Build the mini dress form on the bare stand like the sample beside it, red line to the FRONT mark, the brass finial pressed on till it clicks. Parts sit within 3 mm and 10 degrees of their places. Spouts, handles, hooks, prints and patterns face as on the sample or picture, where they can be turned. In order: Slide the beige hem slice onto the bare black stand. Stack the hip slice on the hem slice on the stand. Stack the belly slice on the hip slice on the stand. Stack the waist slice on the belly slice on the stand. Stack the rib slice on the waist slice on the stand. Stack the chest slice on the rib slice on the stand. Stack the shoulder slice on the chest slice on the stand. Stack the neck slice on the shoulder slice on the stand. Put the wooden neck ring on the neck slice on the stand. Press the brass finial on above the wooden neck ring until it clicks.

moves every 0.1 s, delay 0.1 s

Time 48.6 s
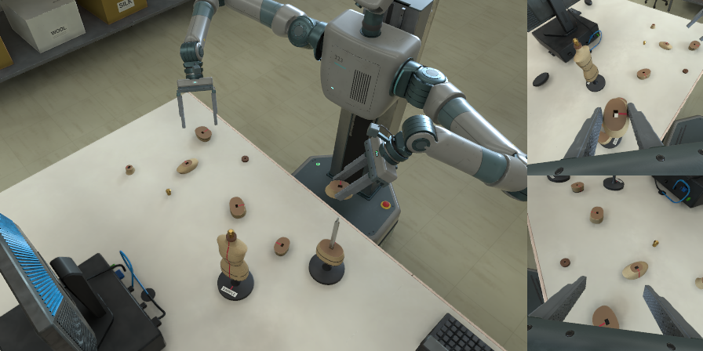C551 R440800558509578438401500485108e453731681 L552742439439579505508500600048e670727439

L529504484500525500500
L528509485500523500500
L525514487500519500500
L521515489500513500500
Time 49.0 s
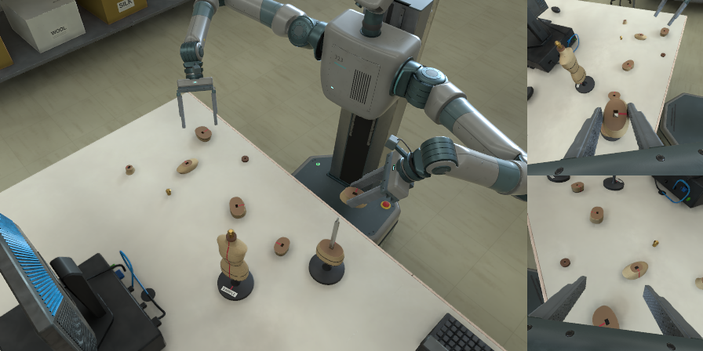C551 R440800558509578438401500485108e453731681 L561743433442579521534500594048e673730440

L514512493
L508507497499503500500
hold
hold
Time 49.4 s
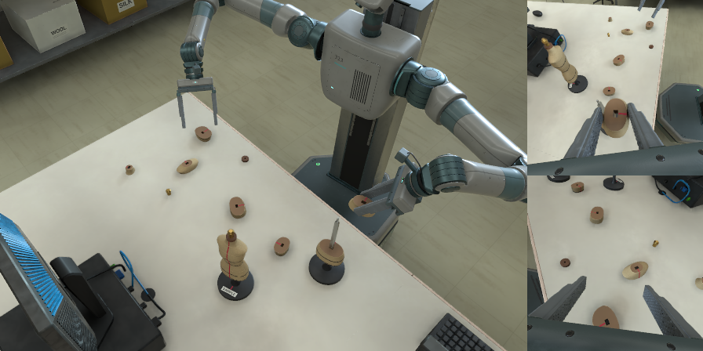C551 R440800558509578438401500485108e453731681 L565747431444579525542500591048e674731441

hold
L488500497
L475501494
L464502491
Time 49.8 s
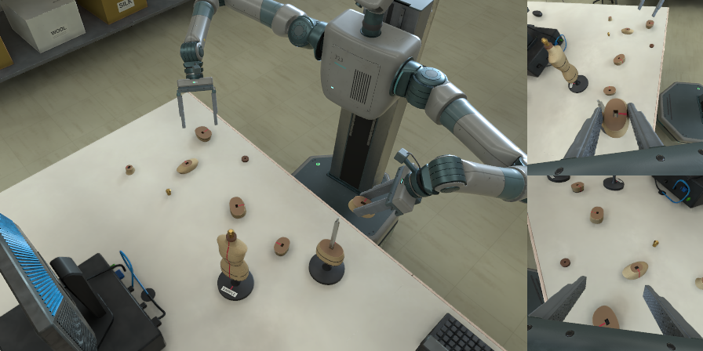C551 R440800558509578438401499485108e453731681 L561748430444579525542500591048e672731440

L460503491
L467504492500500500500
L477506495
L488509497
